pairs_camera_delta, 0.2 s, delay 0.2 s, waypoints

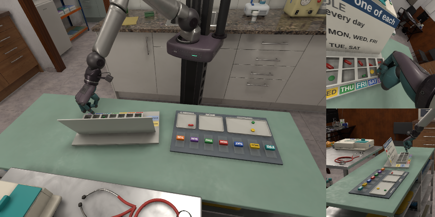R -333 16 797, 5 72 69, -57 59 -57, 0, tips 21 44 81, 17 48 125, 6 44 74, -10 40 66, -22 39 59. Base. Camera 1414, -4 -72 -69

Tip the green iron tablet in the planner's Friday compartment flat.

position x=+10 y=+1 z=+2 rotation rx=+0.0 ry=-0.1 rz=+0.1 thumb thumb_x=+1 thumb_y=+0 thumb_z=-1 index index_x=+0 index_y=+0 index_z=+0 middle middle_x=+0 middle_y=+0 middle_z=+0 ring ring_x=+0 ring_y=+0 ring_z=+2 little little_x=+0 little_y=+0 little_z=+0 | base forward=+0 left=-1 turn_left=+0.0
